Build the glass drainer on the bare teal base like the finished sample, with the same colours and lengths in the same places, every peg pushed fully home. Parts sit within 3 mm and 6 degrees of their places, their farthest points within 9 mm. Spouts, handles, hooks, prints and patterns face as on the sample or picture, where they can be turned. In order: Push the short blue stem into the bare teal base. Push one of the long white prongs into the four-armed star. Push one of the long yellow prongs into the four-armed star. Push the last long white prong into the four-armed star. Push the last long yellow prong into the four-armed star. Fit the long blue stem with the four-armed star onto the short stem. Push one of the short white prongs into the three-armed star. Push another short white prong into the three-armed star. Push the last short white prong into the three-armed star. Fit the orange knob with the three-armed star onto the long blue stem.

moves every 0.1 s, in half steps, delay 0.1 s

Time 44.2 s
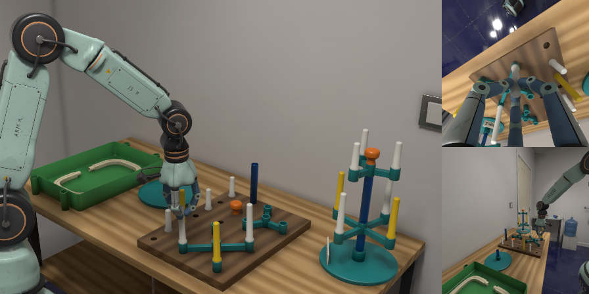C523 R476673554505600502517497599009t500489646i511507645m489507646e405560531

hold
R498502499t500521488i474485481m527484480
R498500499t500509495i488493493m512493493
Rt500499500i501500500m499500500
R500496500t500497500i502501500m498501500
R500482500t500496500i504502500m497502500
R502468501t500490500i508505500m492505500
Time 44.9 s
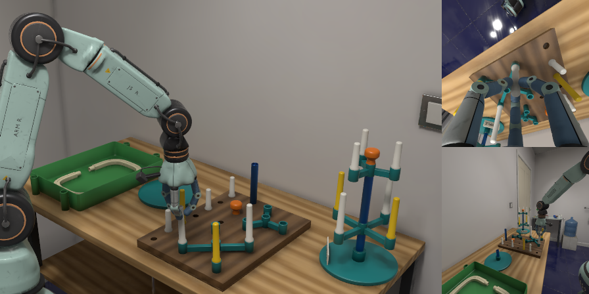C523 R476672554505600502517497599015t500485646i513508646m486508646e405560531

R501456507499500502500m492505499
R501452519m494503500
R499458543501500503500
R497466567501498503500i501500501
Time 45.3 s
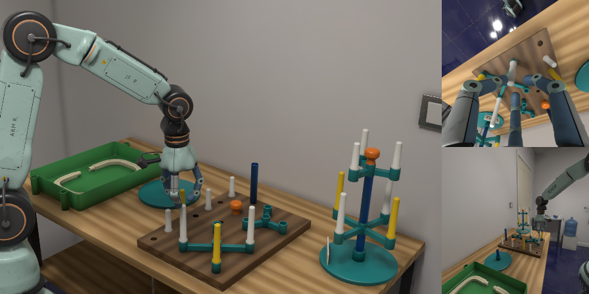C523 R476662559504600502517497599031t500477646i520512646m479512646e402559530

R497478583498496504500
R497492592
R498504595500498504500
R498514590
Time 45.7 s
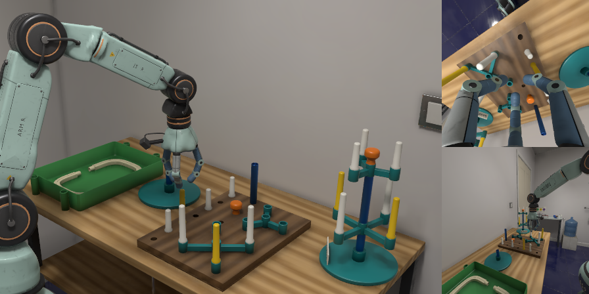C523 R476660578501600501515499599032t500476646i521512647m479512646e407562536

R499528577501498503500
R498538558501498503500
R499538536
R499530513
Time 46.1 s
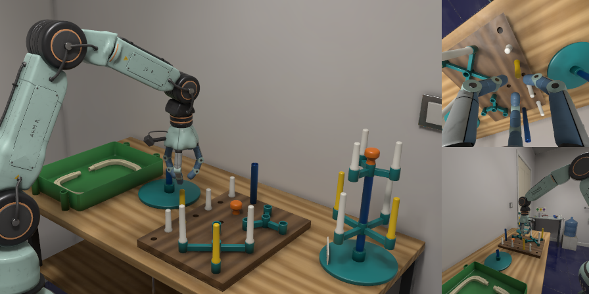C523 R475667591499600500514500599032t500476646i521512647m479512646e413566544

R499518502
hold
hold
R500500500
R500504500t500504500i495497499m504498500
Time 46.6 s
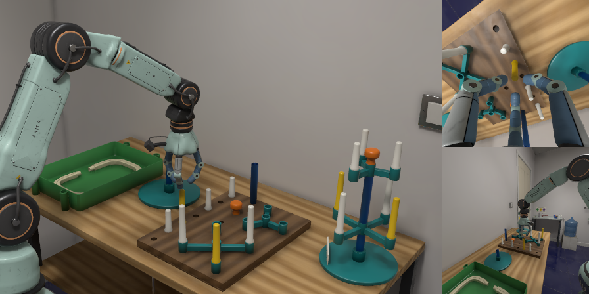C523 R475669592499600501514499599032t500476646i521512647m479512646e414567544

R500522500
R499540502i495497500
R501544503501498498500t500504500i496498500m504498500
R502540501t500504500i496498500m504498500
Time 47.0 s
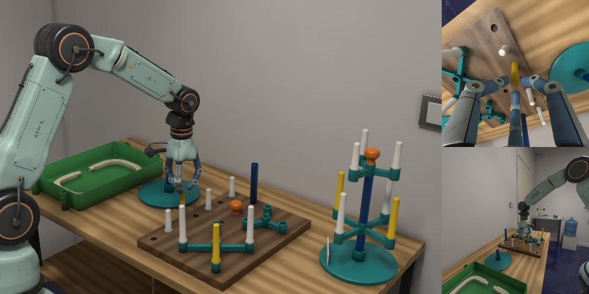C523 R475676592500600501513499599022t500481646i515509647m483510646e416568546

R500528500500500500500i496497500m504498500
R500518500t500504500i496497500m504498500
R500508500t500504500i496497500m504498500
Ri495498500m504497500
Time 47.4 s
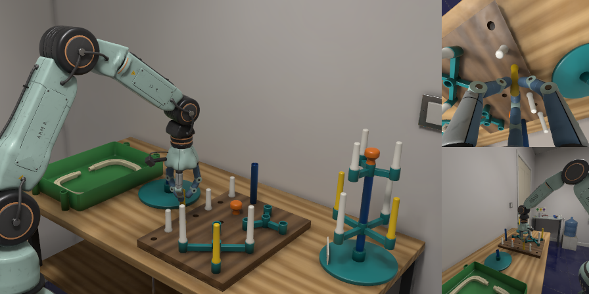C523 R475680592500600501513499599013t500485646i512506647m487508647e417570548

Rt500504498i493496496m506496497
Rt500513492i481490487m518489488
R500498500t500522486i472484476m528484477
R500484500t500524485i471483475m530483475
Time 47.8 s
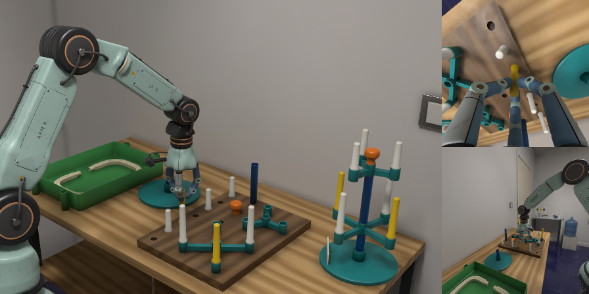C523 R475680592500600501513499599009t500487645i509505646m488507646e417569547

R501466498
R506448497498500499500i472484476
R514438492
R531440481
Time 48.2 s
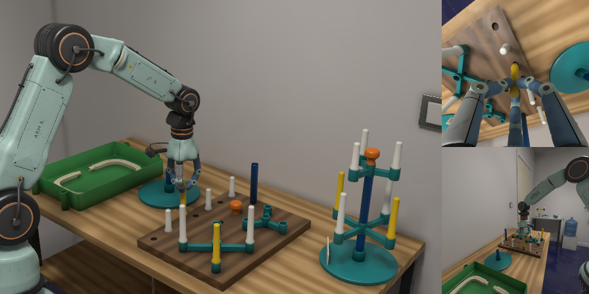C523 R477670591500600500513500599009t500487645i509505645m489507646e415567545

R551448469497500501500
R570464461
R577480456496500500500
R571496459
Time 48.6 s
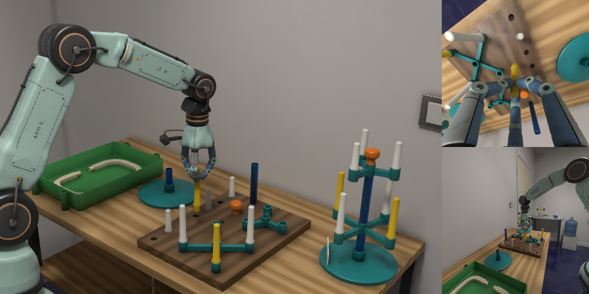C523 R490662583499600498513502599009t500487645i509505645m489507646e420568543

R557508467
R535516478
R515520490
R504514497
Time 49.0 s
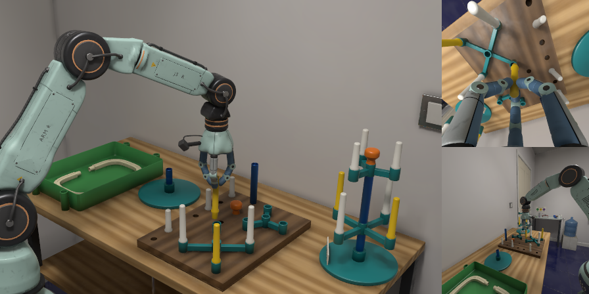C523 R499664578500600498513502599009t500487645i509505645m489507646e425571543

hold
hold
hold
R500502500499500497500
R500506500
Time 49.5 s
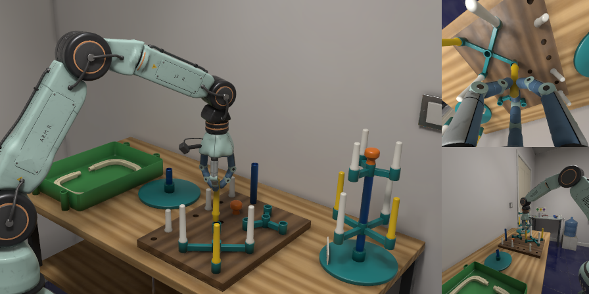C523 R499665578500600498513502599009t500487645i509505645m489507646e425571543

R500510500499500497500
R500512500499500497500
R500512500
R499510502
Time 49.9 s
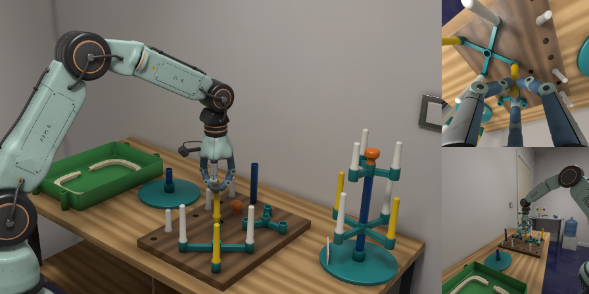C523 R499668578502600497513503599009t500487645i509505645m489507646e425571543

R499510502
R500512500
R500512500
R499512502i472485477m528482476
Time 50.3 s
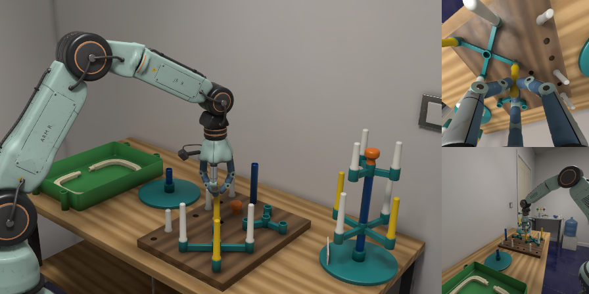C523 R499670578502600497513502599008t500487645i509505645m489507646e426572544

R499514502
R500516500
R500518500
R500518500
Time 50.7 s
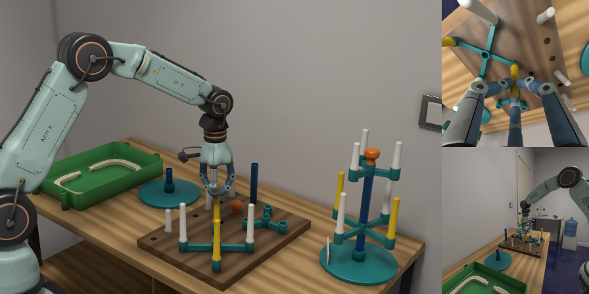C523 R499672578502600497513502599008t500487645i509505645m488507646e426572544

R500518500
R500518500
R500518500
R500518500
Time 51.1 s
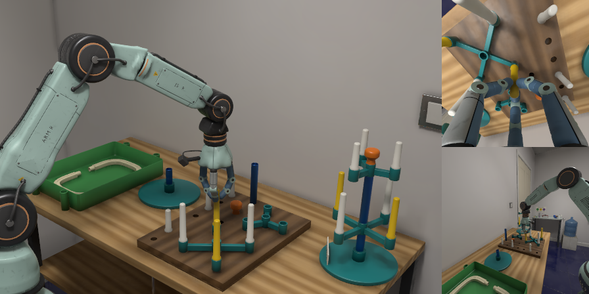C523 R499674578503600497513502599008t500487645i509505645m488507645e427573545

R500522500
R500526500i472484476m529483477
R500530500
R502502501500500500500
R502500501499500502500
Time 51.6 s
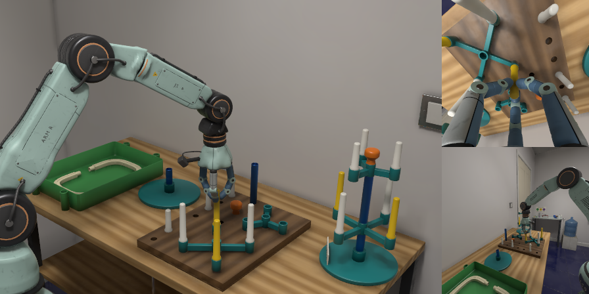C523 R499674578503600497513502599008t500487645i509505645m488507645e427573545

R502504501
hold
hold
hold
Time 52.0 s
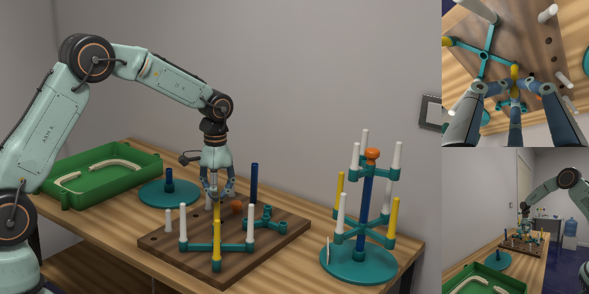C523 R499674578503600497513503599008t500487645i509505645m488507645e427573545

R500502500t500518489i477487482m524486482
Rt500507497i490494495m510494495
R500500500t500499500i501500500m499500500
R500496500t500497500i502501500m498501500
R500482500t500496500i504502500m496502500
R502466501502500501500t500488500i513508500m490506500
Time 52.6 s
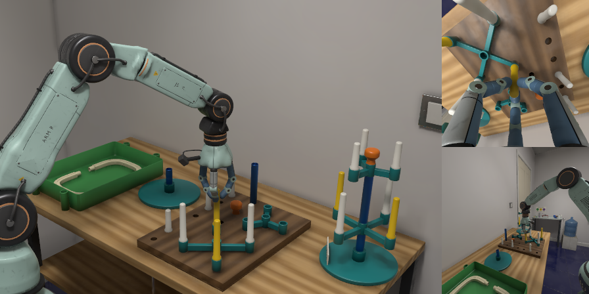C523 R499672578502600497513503599015t500483645i511506645m486508646e427573545

R505450507504504500500t500486501
R513444518504508500500t500492501i510506501
R528448541507514499500
R540458563510518499500m499501501
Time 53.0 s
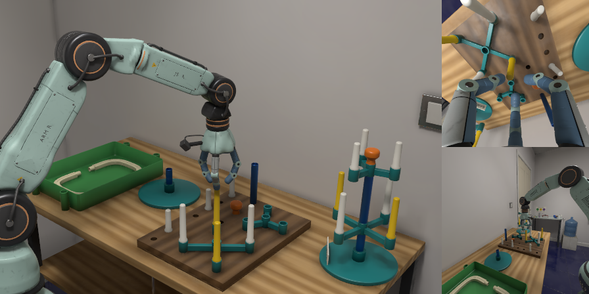C523 R502661583503600501519499598038t500472646i523513646m477513646e426572544

R549470577511520497500
R551480581513520498500
R552488579513520498500
R553494582513520498500
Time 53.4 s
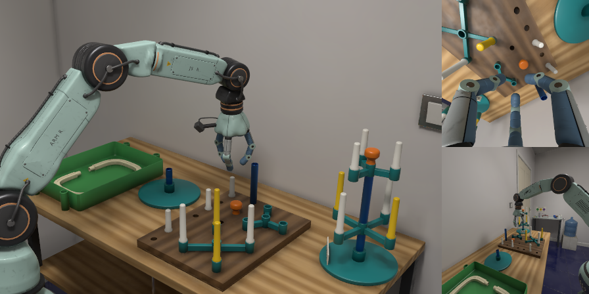C523 R513656600505600508534491594039t500473646i524513646m476514647e436582551

R554504585514520496500
R553510582514520496500
R547518572513518498500
R540528561511516497500
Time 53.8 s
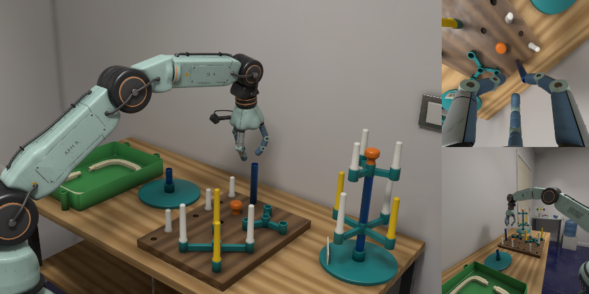C523 R524658617508598516547483587039t500473646i524513646m477514647e447599559

R526530540508512498500
R512526520505506498500
R503516506
R502506501501500498500
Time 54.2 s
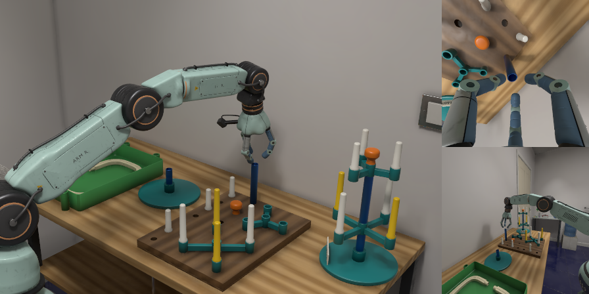C523 R528663623510598519551479583039t500473646i524513646m477514647e450606561

hold
hold
R498526499t500505500i496498500m505497500
R498554499
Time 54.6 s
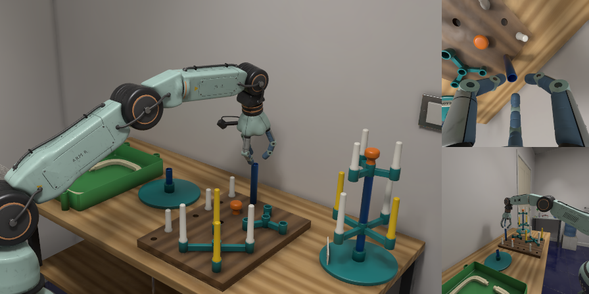C523 R528666623510598519551479583037t500474646i523513646m477514647e450605561

R498558499
R498550499499500497500t500505500i496498500m505497499
R500534500t500505500i496498500m505497499
R500522500500500500500i496498500m505497500
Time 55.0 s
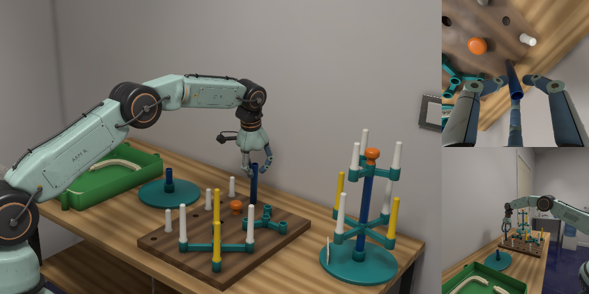C523 R527676623511598519551478583024t500480646i518511646m483510646e449605562

R501512498t500505500i496498500
Rt500505500i496498500m504498500
Rt500501500i499499500m501499500
Rt500509495i488492493m513492492
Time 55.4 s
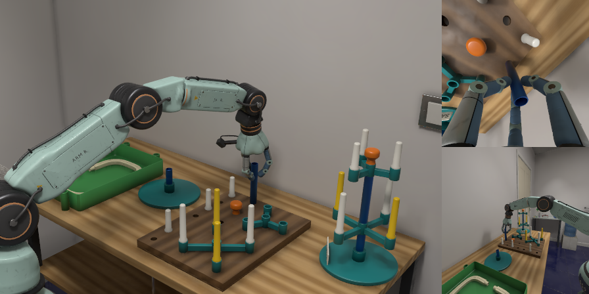C523 R528678622511598519551479583019t500484647i516510647m485509647e450605562

R500498500t500518489i476486483m525485482
R499484502t500525484i469482476m531482474
R500464500m530483476
R497446494500502500500t500523486
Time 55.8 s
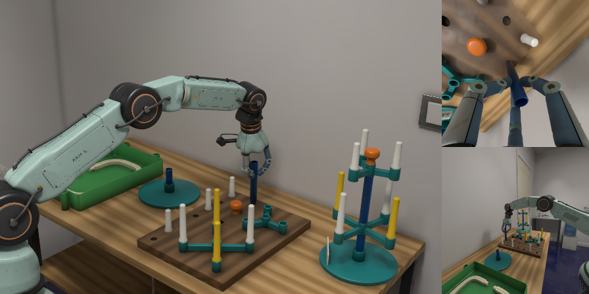C523 R527674623511598518551479583015t500485645i515508646m487508646e449605562

R492438482500504500500
R482440458500508500500
R472448434499510502500
R467458420497512501500
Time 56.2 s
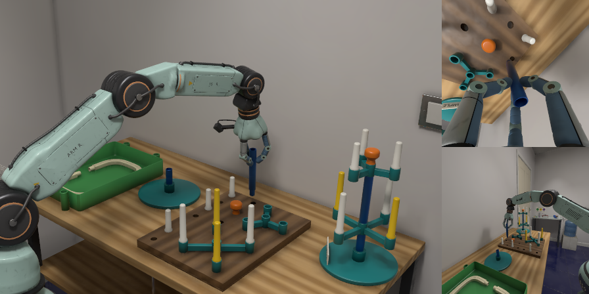C523 R524662614512598518555479580015t500485645i515508645m487508646e444592556

R463468413497512501500
R461476410498512504500
R462482408498512504500
R461488410496514503500
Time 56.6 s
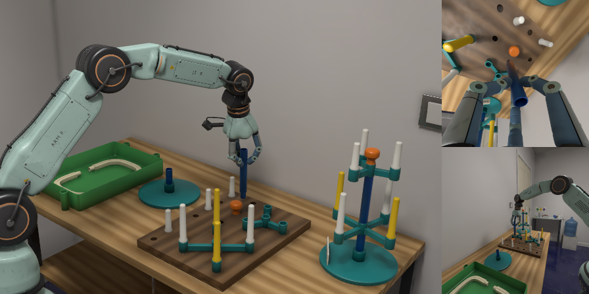C523 R516656595512598516563480575015t500485645i515508645m487508646e432577546

R461492410496514503500
R462496411496512503500
R463500406496512503500
R462504408497512501500
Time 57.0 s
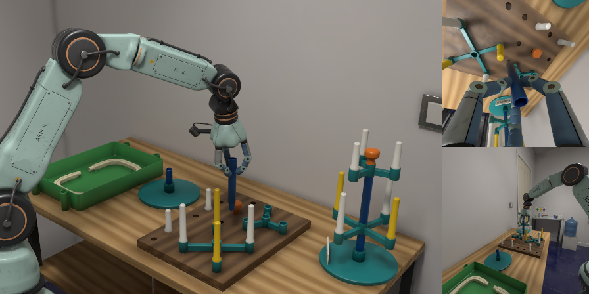C523 R507656575513598513570482569015t500485645i515508645m487508646e421567537

R462510412497512501500
R466516422498512504500
R474520435498510504500
R484524459497506501500
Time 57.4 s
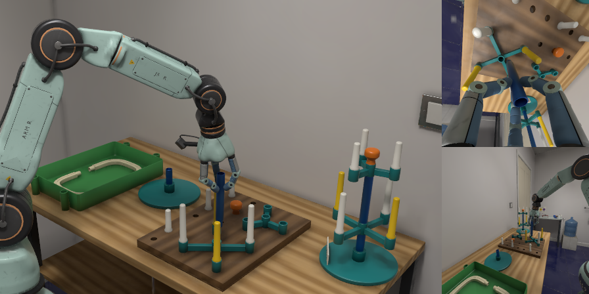C523 R500659558512599512576483563015t500485645i515508645m487508646e414563532

R492524482497504501500
R498516495
R501506498t500522487i470484477
hold
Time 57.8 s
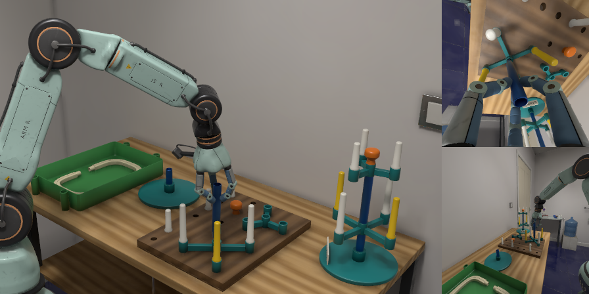C523 R499662555512599510577484561015t500485645i515509645m487508646e414563532

hold
R499500502
R500504500503500499500
R499508497506500497500
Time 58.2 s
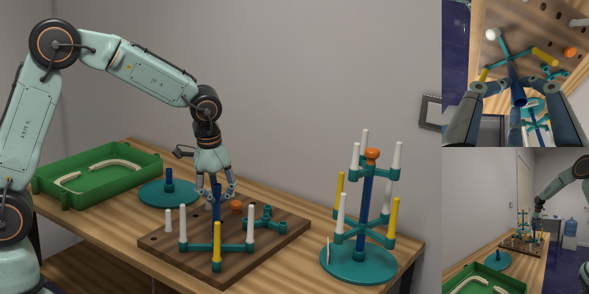C523 R499663555513599511577483561015t500485645i514509645m487508646e414563532

R499510497506500497500
R501510498
R500512500
R500512500
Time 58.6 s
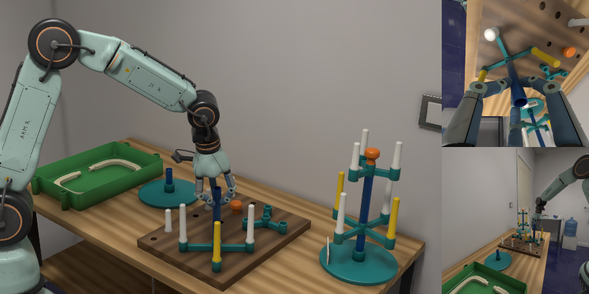C523 R499665555514598514577480561015t500486645i514509645m487508645e414563531

R498512499
R498516499
R500522500i471484478m530484477
R499526502t500522486i472483479m530483477
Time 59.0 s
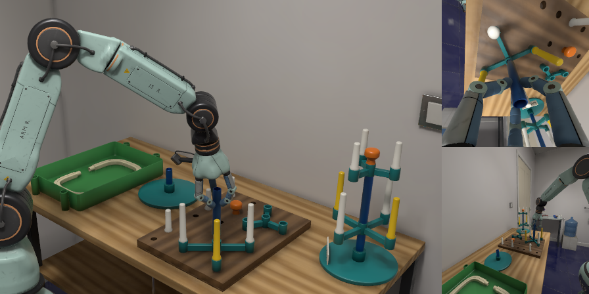C523 R499665555515598514577480561015t500486645i514509645m487508645e415563531

R499530502
R502500501500500500500
R502498501499500502500
hold
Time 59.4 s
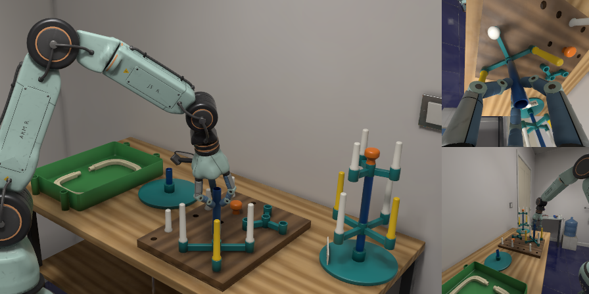C523 R499665555515598514577480561015t500487644i514509645m487508645e414563531

hold
hold
hold
hold
R499494502
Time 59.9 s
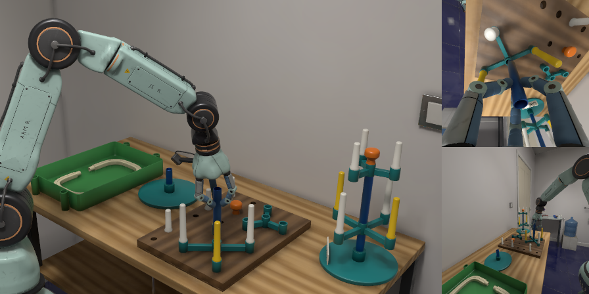C523 R499665555515598514577480561015t500487644i514509645m487508645e414563531

R497488501
R500488500
hold
hold
